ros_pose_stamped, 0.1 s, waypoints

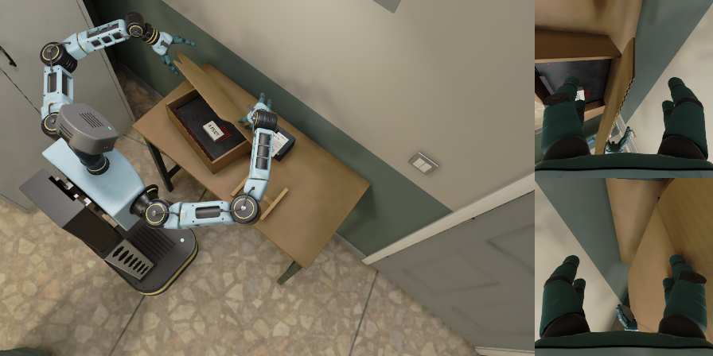R 605 -194 275, 43 50 -75, -89 8 -46, 112, tips 19 -66 131, 19 68 130, -19 67 130, -19 -66 131. L 603 190 274, 45 -49 -75, 88 10 46, 112, tips 19 66 131, 19 -66 131, -19 -66 131, -19 66 131. Base. Camera -48 -627 1486, 35 17 -92, 62 -77 10
right_pose: {position: {x: 0.6054, y: -0.1936, z: 0.2747}, orientation: {x: -0.677, y: 0.646, z: 0.015, w: 0.352}}
right_gripper: {position: 0.1117}
right_thumb: {thumb_x: 0.0186, thumb_y: -0.0662, thumb_z: 0.1309}
right_index: {index_x: 0.0186, index_y: 0.0676, index_z: 0.1305}
right_middle: {middle_x: -0.0186, middle_y: 0.0666, middle_z: 0.1305}
right_ring: {ring_x: -0.0186, ring_y: -0.0662, ring_z: 0.1308}
left_pose: {position: {x: 0.6029, y: 0.1897, z: 0.2741}, orientation: {x: 0.670, y: 0.652, z: -0.010, w: 0.354}}
left_gripper: {position: 0.1117}
left_thumb: {thumb_x: 0.0186, thumb_y: 0.0661, thumb_z: 0.1310}
left_index: {index_x: 0.0186, index_y: -0.0663, index_z: 0.1312}
left_middle: {middle_x: -0.0186, middle_y: -0.0663, middle_z: 0.1312}
left_ring: {ring_x: -0.0186, ring_y: 0.0661, ring_z: 0.1308}
base: {forward: 0.0000, left: 0.0000, turn_left: 0.000}

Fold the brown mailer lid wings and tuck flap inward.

right_pose: {position: {x: 0.6100, y: -0.1813, z: 0.2684}, orientation: {x: -0.695, y: 0.610, z: 0.082, w: 0.372}}
right_thumb: {thumb_x: 0.0186, thumb_y: -0.0664, thumb_z: 0.1308}
right_index: {index_x: 0.0186, index_y: 0.0657, index_z: 0.1310}
right_middle: {middle_x: -0.0186, middle_y: 0.0697, middle_z: 0.1290}
right_ring: {ring_x: -0.0186, ring_y: -0.0662, ring_z: 0.1307}
left_pose: {position: {x: 0.6073, y: 0.1818, z: 0.2680}, orientation: {x: 0.690, y: 0.616, z: -0.081, w: 0.372}}
left_gripper: {position: 0.1114}
left_thumb: {thumb_x: 0.0186, thumb_y: 0.0651, thumb_z: 0.1310}
left_index: {index_x: 0.0186, index_y: -0.0664, index_z: 0.1312}
left_middle: {middle_x: -0.0186, middle_y: -0.0652, middle_z: 0.1313}
left_ring: {ring_x: -0.0186, ring_y: 0.0646, ring_z: 0.1308}
base: {forward: -0.0002, left: 0.0010, turn_left: 0.000}
